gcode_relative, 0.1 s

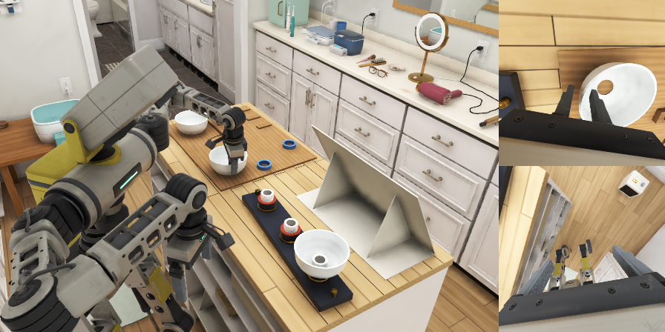R 360 -161 211, 0 0 -100, 0 -100 0, 110. L 205 450 58, -8 12 -99, -57 80 15, 30. Base. Camera 669 -701 881, -28 79 -55, 94 33 0

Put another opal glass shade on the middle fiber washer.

T2 G91 G1 X0.0 Y0.0 Z-0.6 A0.0 B0.0 C0.0 S0.0
